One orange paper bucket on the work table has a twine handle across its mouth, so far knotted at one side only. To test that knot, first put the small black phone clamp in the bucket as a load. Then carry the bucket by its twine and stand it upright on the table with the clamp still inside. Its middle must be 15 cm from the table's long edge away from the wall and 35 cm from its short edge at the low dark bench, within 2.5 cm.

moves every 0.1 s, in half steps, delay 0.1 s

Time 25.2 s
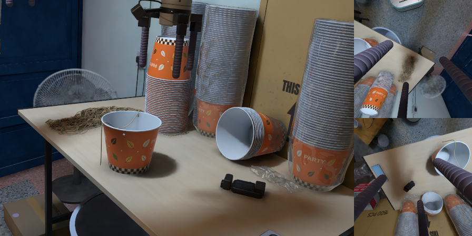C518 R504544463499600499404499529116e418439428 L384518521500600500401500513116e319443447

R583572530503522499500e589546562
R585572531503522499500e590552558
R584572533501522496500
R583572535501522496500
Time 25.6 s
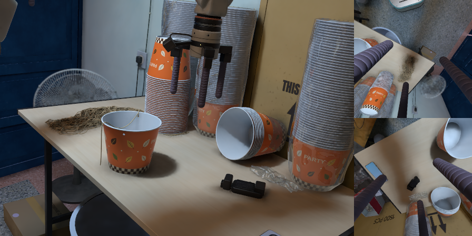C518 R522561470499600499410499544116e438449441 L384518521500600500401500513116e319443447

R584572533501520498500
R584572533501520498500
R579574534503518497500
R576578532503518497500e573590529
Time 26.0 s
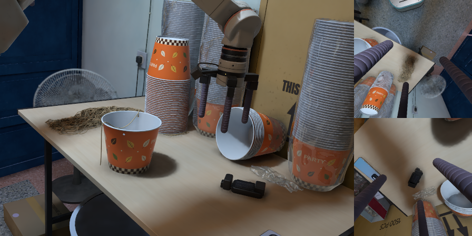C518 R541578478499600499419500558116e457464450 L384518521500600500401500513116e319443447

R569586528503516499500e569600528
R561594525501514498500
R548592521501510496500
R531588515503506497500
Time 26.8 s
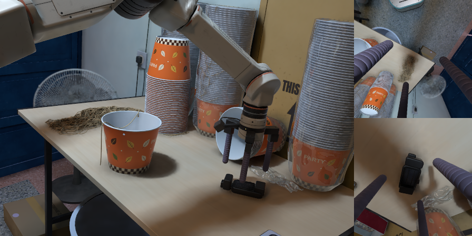C518 R559612485500600500427500568116e479497456 L384518521500600500401500513116e319443447

hold
R498496499
hold
R500506500500502500500
R500520500500504500500
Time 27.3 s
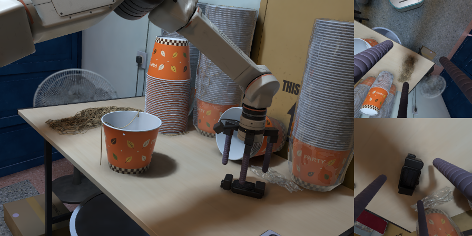C518 R559613485500600500427500568116e479498456 L384518521500600500401500513116e319443447

R500534500500506500500
R502544501e509546505
R501540498500502500500e506544506
R499528497
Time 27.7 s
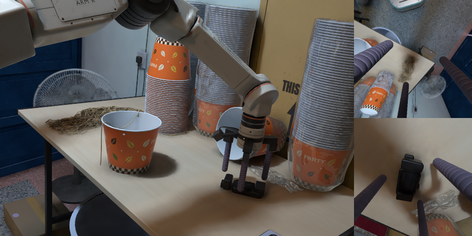C518 R560620486500600500429500571116e481504457 L384518521500600500401500513116e319443447

R498512499
hold
hold
R498496499501500498460
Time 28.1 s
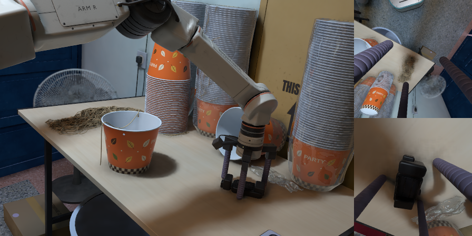C518 R560625486500600500429500571116e482508457 L384518521500600500401500513116e319443447

R498498499501500498460
R497496497500500500460
R497496497500500500460
R499496497500500500475
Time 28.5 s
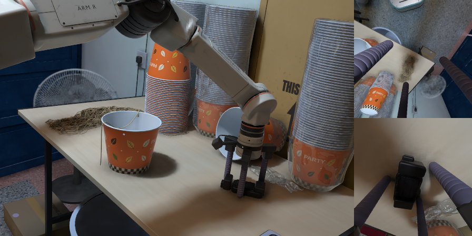C518 R560625486500600500429500571083e481508457 L384518521500600500401500513116e319443447

hold
hold
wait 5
R496496499
R494494498
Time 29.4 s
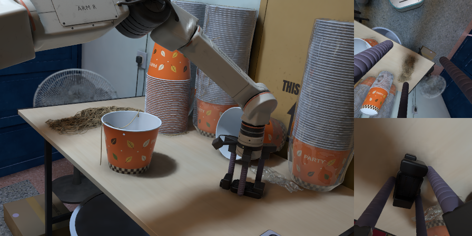C518 R560625486500600500430500571075e481508457 L384518521500600500401500513116e319443447

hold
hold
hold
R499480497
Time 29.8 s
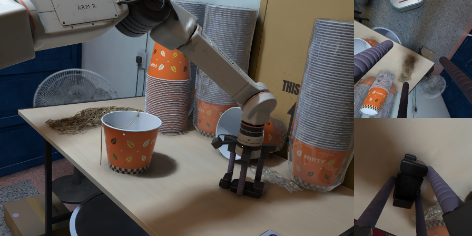C518 R560624486500600500430500571075e481507457 L384518521500600500401500513116e319443447

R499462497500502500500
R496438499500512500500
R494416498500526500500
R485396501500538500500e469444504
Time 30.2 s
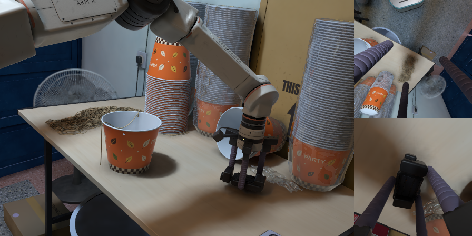C518 R560617485500600500432500574076e480502457 L384518521500600500401500513116e319443447

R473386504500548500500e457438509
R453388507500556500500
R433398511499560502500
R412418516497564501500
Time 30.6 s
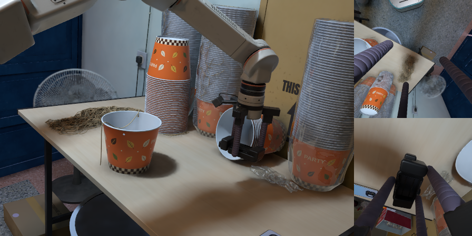C518 R554594487501600501462499592077e470486458 L384518521500600500401500513116e319443447

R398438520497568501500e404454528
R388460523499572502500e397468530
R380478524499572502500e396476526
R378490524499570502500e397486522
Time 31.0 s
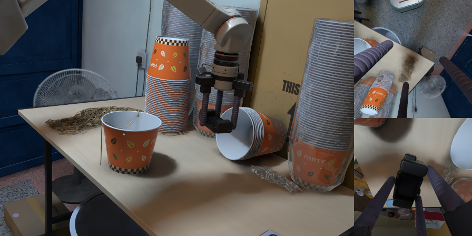C518 R534580491501600501512499599077e449473462 L384518521500600500401500513116e319443447

R377498526499568502500e396492519
R375502525499564502500e398498514
R378502524499560502500e400500508
R387500521499554502500e411500501
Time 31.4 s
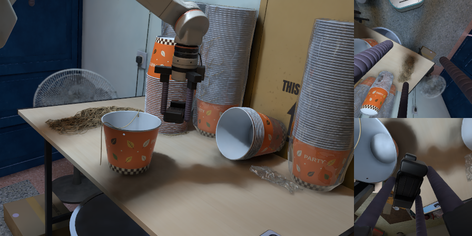C518 R508579497501600500560499580075e425470466 L384518521500600500401500513116e319443447

R401500519499546502500e439486488
R425502515499534502500e471478480
R452500509499522502500e491480482
R476498502e499490491
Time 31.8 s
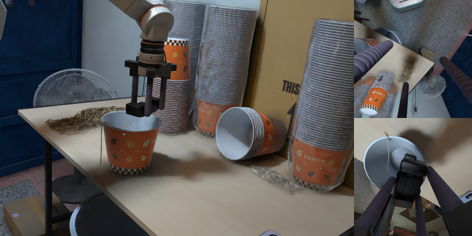C518 R487580501501600500584499555075e410467463 L384518521500600500401500513116e319443447

R491498501502502501500
hold
R498498499500500500500
hold
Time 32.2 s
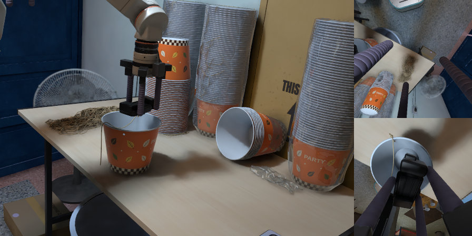C518 R484580502500600500586500551075e409465461 L384518521500600500401500513116e319444447

R499496497
R499498497
R496512499500502500500e514500503
R494528500e524500504
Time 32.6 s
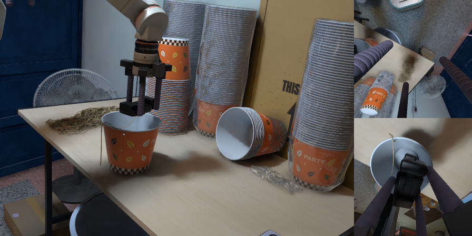C518 R484580502500600500586500550075e410465461 L384518521500600500401500513116e319444447

R496548501500502500500e525512513
R496564499e521528524
R494570500e516536529
R490570503
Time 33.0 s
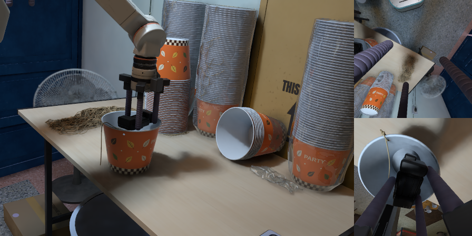C518 R483593502500600500587501549075e414467464 L384518521500600500401500513116e319443447

R485566507
R480562508
R484552505
R489540502
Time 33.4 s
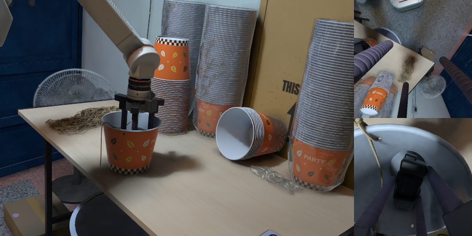C518 R480608504500600499587500549075e417475469 L384518521500600500401500513116e319443447

R493528502
R497520501
R498510499
hold
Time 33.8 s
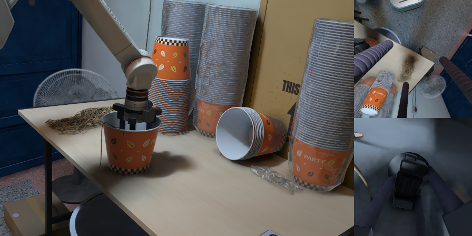C518 R479614504500600500587500549075e419479472 L384518521500600500401500513116e319443447

hold
R497496497500500500510
hold
hold
hold
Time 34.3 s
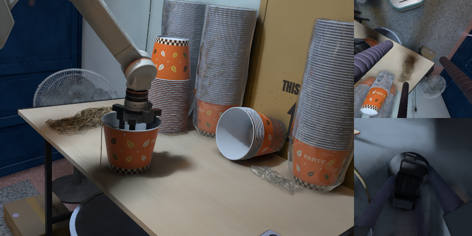C518 R479614504500600500587500549084e419479472 L384518521500600500401500513116e319443447

R498494499
R498484499e489502501
R499472497
R499458497
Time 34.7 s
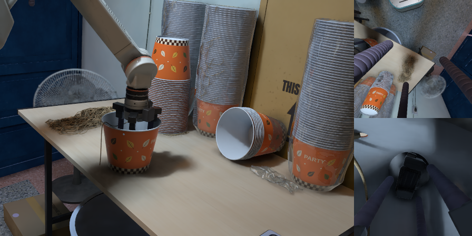C518 R479612504500600500587500549085e418479472 L384518521500600500401500513116e319443447

R499444497
R499428497
R496418499500500500485
R491414497e484454465
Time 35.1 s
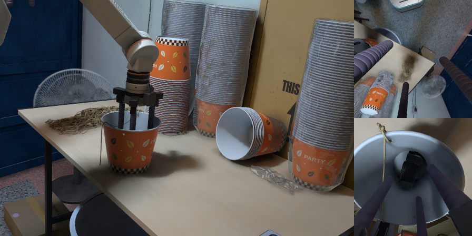C518 R479599504500600500587500549085e415472467 L384518521500600500401500513116e319444447

R480418495500502500465e486452461
R458446492e483456463
R440474490500502500474e484464465
R444492491e493472472
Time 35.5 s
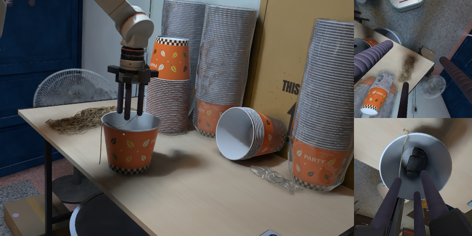C518 R473585503500600500588500548045e411461458 L384518521500600500401500513116e319443447

R460498493e505482480
R480500495e507492492
Re504500501
hold
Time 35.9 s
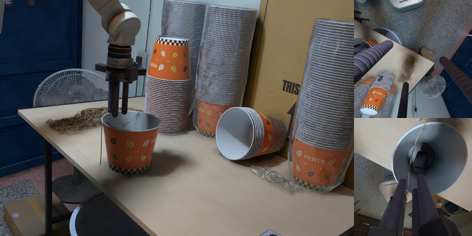C518 R466585502500600500588500548029e410456453 L384518521500600500401500513116e319444447

hold
hold
R498496499500502500500
hold
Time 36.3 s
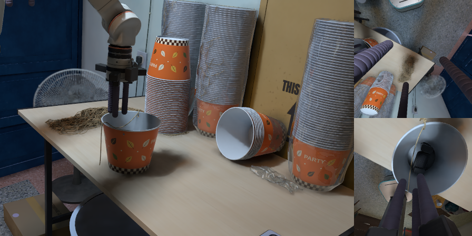C518 R466585502500600500588500548029e410456453 L384518521500600500401500513116e319443447

hold
R497498497
hold
hold
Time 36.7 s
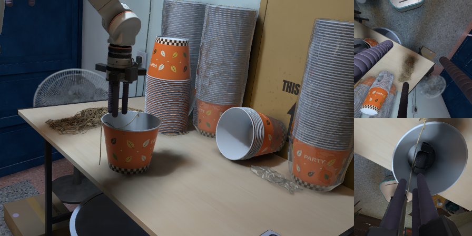C518 R466585502500600500588500547029e410456453 L384518521500600500401500513116e319443447

hold
hold
hold
hold
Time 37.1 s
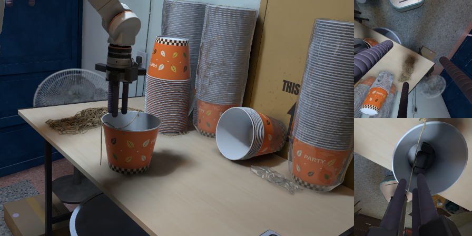C518 R466585502500600500588500547029e410456453 L384518521500600500401500513116e319443447

hold
hold
hold
hold
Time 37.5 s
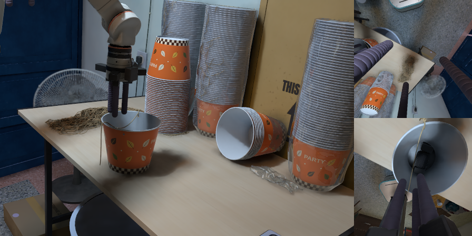C518 R466585502500600500588500547029e410456453 L384518521500600500401500513116e319443447

R498512506500496500500
R498530512500494500500
R499550510
R500560506500498500500
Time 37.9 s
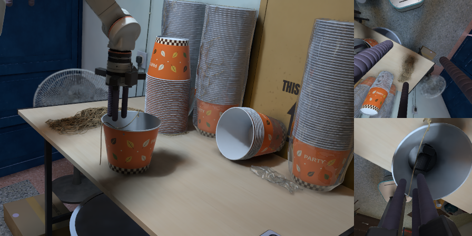C518 R466590504500600500587500550029e411458455 L384518521500600500401500513116e319443447

R497566501
R496564501
R496554499
R498538499501498498471
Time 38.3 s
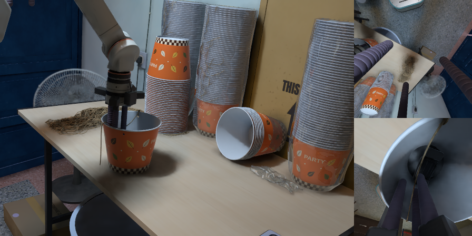C518 R466604505499600499587501550029e416465462 L384518521500600500401500513116e319443447

R499518497501492498500
R499504496503482499500
R501496490502466501500
R505496487500452500500
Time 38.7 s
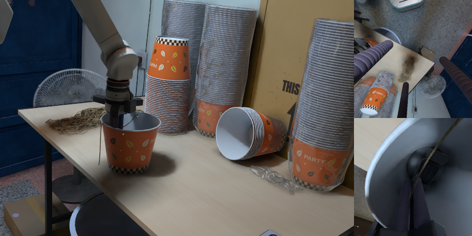C518 R466609504500600500581500559008e419467464 L384518521500600500401500513116e319443447

R507498486500438500500
R508498484500430500500
R510496484500426500500
R511496487500426500500
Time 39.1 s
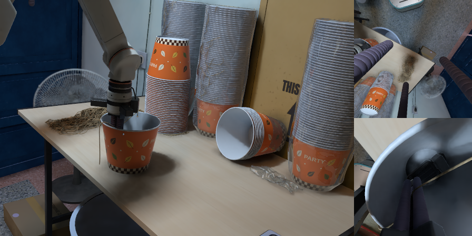C518 R468608501500600500544500590008e426464461 L384518521500600500401500513116e319443447

R511498487500426500500
R513498487501426498500
R512498489501428498500
R511498491500428500500
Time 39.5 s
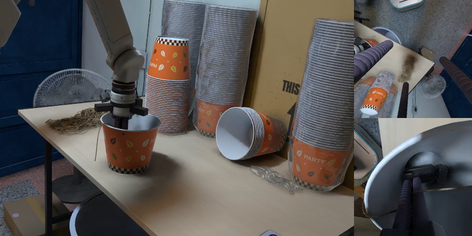C518 R471608499500600500488500599008e436462457 L384518521500600500401500513116e319443447

R510496495500426500500
R506496500500426500500
R500498506500426500500
R498498512500428500500
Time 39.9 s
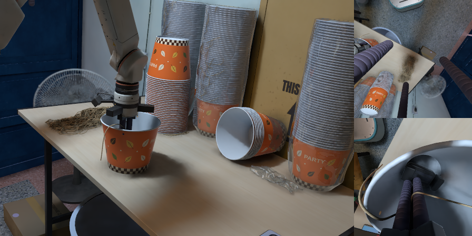C518 R473608499500600500437500578008e445461453 L384518521500600500401500513116e319443447

R496498518500428500500
R496498518500426500500
R494498519501426498500
R494496519502430501500
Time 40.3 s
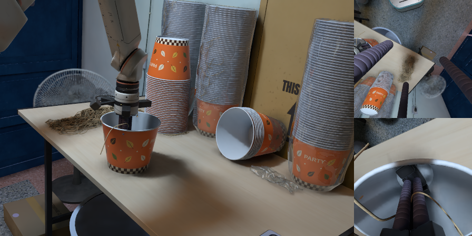C518 R473608503500600500405500532008e452462451 L384518521500600500401500513116e319443447

R488492515504436508500
R485486512507446515500e563514469
R480476508512464527500e578516453
R475466506516478539500e593522439
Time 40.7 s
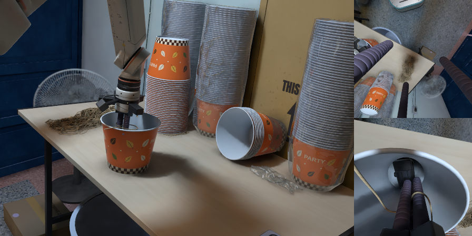C518 R470607506491600503401492487008e462464447 L384518521500600500401500513116e319443447

R473458504517490550500e598532430
R475448506517498556500e590542434
R477442511518500559500e578550446
R480440516518500559500e564554463
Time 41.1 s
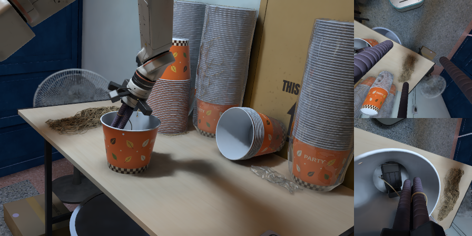C518 R465597508455588513412459477008e481470432 L384518521500600500401500513116e319443447

R484440522517500561500e560566474
R488440528517500561500e563586477
R497442533516500558500
R507446534515500554500
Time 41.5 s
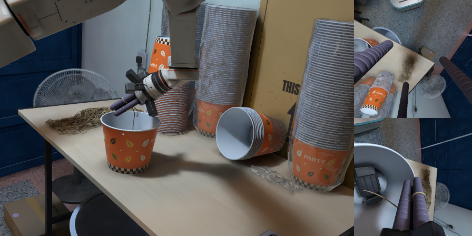C518 R462584513422558523438428469008e495483424 L384518521500600500401500513116e319443447

R515454537514502547500
R519466538510502537500e509570535
R515478530506500525500e497546539
R506490521504500514500e495532532
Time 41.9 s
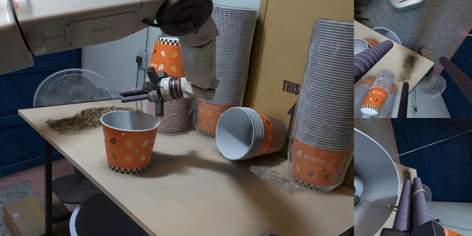C518 R467576522408529527463415462008e501500426 L385518521500600500401500513116e319443447

R501496509
hold
hold
hold
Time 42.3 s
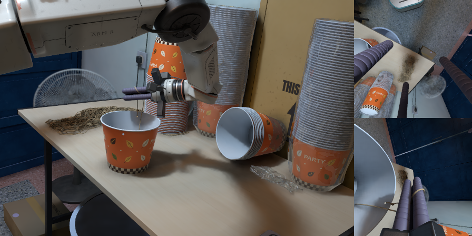C518 R467575524407524527466414461008e501504429 L384518521500600500401500513116e319443447

hold
hold
hold
hold
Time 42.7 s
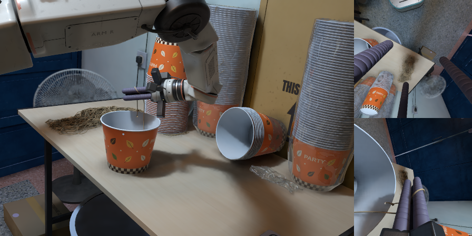C518 R467575524407524527466414461008e501504429 L384518521500600500401500513116e319443447

R496496499
hold
hold
hold
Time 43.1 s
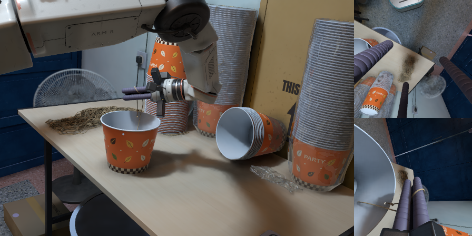C518 R467575524407524527466414461008e501504429 L384518521500600500401500513116e319443447

hold
hold
hold
hold
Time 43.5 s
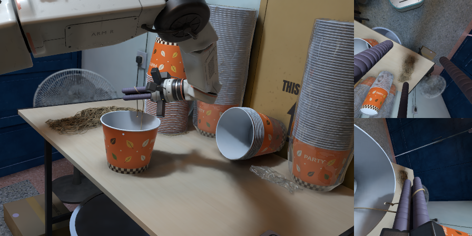C518 R467575524407524527466414461008e501504429 L384518521500600500401500513116e319443447

hold
hold
hold
hold
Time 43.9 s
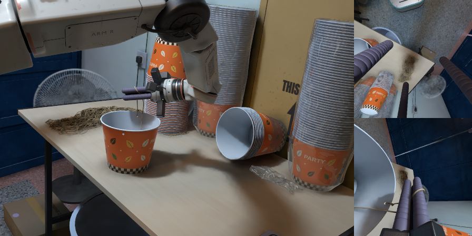C518 R467575524407524527466414461008e501504429 L384518521500600500401500513116e319443447

hold
R497486490
R496474480
R495460465
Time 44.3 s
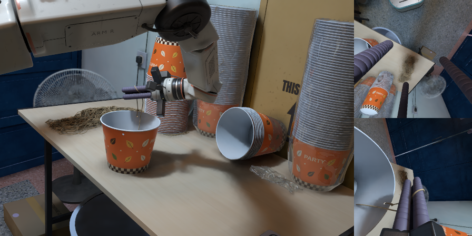C518 R467574523407524527466414461008e501503428 L384518521500600500401500513116e319443447

R495452452
R495456447e519492432
R495466447e517500438
R496474450e512498445
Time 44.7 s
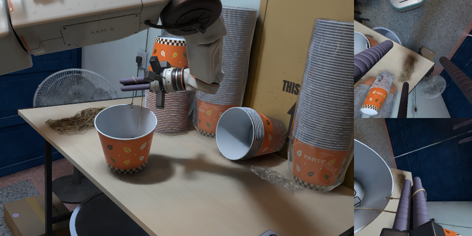C518 R466565513407525528466415461008e505499414 L384518521500600500401500513116e319443447

R493478451e509496450
R494482449e501484460
R494482449e493470470
R494480449e488458479
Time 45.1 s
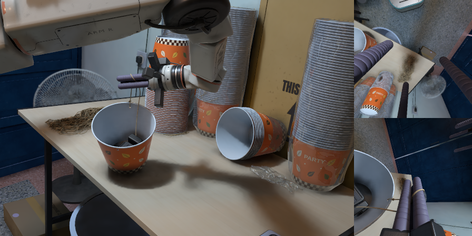C518 R466561503407524528466414461008e507497402 L384518521500600500401500513116e319443447

R493480451e484452486
R498478463e485460495
R503476478e487470502
R511474480e485470506
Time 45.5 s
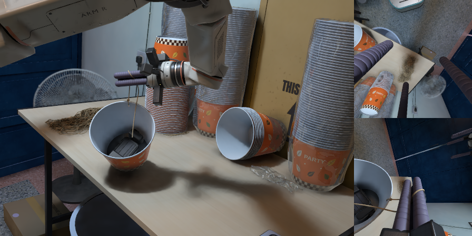C518 R466557494407525528466414461008e503487397 L384518521500600500401500513116e319443447

R517474476e483466507
R526476467e480464510
R535480459e476462515
R545486450e480470516
